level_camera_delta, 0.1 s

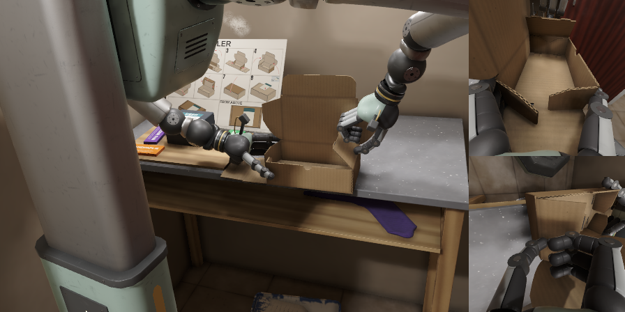R 252 499 990, -36 90 25, -86 -43 28, 0, tips 0 -7 148, 23 11 108, 0 11 108, -23 11 108. L 65 558 1061, 90 27 -35, -36 0 -93, 126, tips 0 82 142, 23 -79 144, 0 -79 144, -23 -77 145. Base. Camera 594, -4 45 89, 100 9 0

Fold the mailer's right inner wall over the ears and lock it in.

R496517501502499505499t500509496i500500501m500500500r500500500 L501500500500500500500t500496501i500503501m500501501r500501501 B500500500
